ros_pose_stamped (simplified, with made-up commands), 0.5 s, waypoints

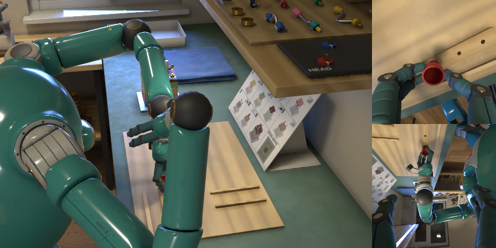R 302 -243 332, 8 76 -64, -100 10 -1, 126, tips 0 -75 146, 12 74 147, -12 74 147. L 360 -80 62, -1 0 -100, -69 -72 0, 29, tips 0 23 145, 12 -22 146, -12 -23 147. Base. Camera -11 -1049 877, 35 78 -52, 91 -42 0
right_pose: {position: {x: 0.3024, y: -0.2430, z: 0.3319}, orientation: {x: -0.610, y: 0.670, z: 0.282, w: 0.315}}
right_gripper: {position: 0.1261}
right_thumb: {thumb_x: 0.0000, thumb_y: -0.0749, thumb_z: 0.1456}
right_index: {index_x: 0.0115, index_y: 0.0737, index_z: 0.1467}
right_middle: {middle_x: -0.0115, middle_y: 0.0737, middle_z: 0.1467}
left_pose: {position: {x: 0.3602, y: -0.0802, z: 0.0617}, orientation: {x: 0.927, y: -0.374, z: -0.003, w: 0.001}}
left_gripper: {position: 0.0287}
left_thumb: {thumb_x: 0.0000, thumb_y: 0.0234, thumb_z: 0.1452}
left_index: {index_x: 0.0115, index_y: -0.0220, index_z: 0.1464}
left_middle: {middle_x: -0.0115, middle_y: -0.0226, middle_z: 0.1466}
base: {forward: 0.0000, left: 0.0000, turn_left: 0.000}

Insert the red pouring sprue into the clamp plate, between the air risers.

right_pose: {position: {x: 0.3023, y: -0.2429, z: 0.3320}, orientation: {x: -0.610, y: 0.670, z: 0.282, w: 0.315}}
right_index: {index_x: 0.0115, index_y: 0.0736, index_z: 0.1467}
right_middle: {middle_x: -0.0115, middle_y: 0.0736, middle_z: 0.1467}
left_pose: {position: {x: 0.3803, y: -0.0244, z: 0.1003}, orientation: {x: 0.929, y: -0.370, z: -0.003, w: 0.001}}
left_gripper: {position: 0.0139}
left_thumb: {thumb_x: 0.0000, thumb_y: 0.0123, thumb_z: 0.1417}
left_index: {index_x: 0.0115, index_y: -0.0140, index_z: 0.1434}
left_middle: {middle_x: -0.0115, middle_y: -0.0116, middle_z: 0.1436}
base: {forward: 0.0000, left: 0.0003, turn_left: 0.000}
